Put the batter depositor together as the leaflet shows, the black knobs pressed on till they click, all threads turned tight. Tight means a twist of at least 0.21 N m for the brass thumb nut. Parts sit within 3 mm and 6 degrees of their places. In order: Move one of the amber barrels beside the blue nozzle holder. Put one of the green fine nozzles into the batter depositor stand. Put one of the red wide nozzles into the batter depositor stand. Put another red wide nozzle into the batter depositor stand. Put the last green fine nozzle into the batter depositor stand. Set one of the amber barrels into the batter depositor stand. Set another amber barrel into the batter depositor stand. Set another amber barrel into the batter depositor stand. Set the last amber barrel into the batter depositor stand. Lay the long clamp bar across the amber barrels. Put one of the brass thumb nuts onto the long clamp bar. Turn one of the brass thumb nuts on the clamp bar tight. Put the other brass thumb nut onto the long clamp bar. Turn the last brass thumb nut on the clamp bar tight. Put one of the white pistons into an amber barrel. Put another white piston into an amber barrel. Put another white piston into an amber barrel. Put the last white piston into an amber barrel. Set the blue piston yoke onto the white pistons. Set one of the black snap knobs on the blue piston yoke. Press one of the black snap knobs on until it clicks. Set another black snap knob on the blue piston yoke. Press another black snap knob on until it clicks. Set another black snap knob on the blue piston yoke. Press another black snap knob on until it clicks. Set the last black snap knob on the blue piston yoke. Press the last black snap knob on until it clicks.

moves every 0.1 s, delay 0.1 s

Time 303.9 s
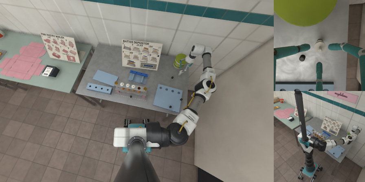C569 R620744406500600500568500426049t500469699i526515699m474515699e609663316 E500569

R497511495
R498522495
R498528495
R499528496
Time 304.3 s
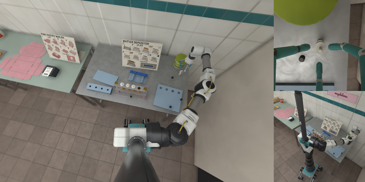C569 R620747405500600500568500426049t500469699i526515699m474515699e609664316 E500569

R498521497
R498512498
hold
hold
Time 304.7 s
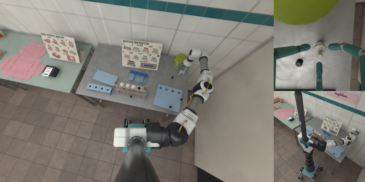C569 R620755405500600500568500426049t500469699i526515699m474515699e608668316 E500569

R499499498t500502500i498499500m502499500
Rt500507500i496498500m504498500
Rt500509500i496498500
Rt500504500i496498500m504498500
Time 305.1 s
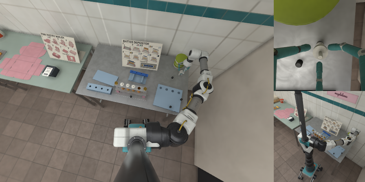C569 R620756405500600500568500426044t500472699i524514699m476514699e608668316 E500569

Rt500503500i496498500m504498500
Rt500499500i499499500m500499500
Rt500505499i494496498m506497498
Rt500508498i491494497m508495497
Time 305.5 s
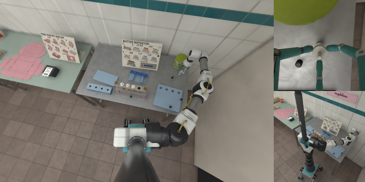C569 R620756405500600500568500426035t500477699i521513700m480512699e608669316 E500569

hold
Rt500508498i489493497m509495498
Rt500510497i487492496m511493497
Rt500511497i486491495m512493496
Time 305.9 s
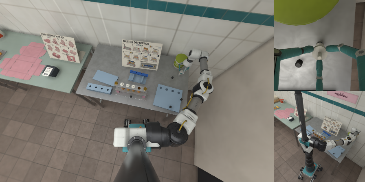C569 R620756405500600500568500426031t500479699i520512699m481511698e608669316 E500569

hold
hold
R498491498
R497483498
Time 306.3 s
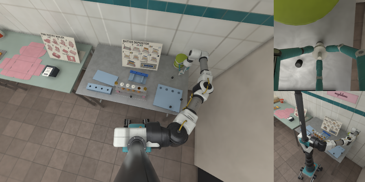C569 R620756405500600500568500426031t500479699i519512699m482511698e608669316 E500569

R490469496
R480460494500500499500
R462460489
R446468485
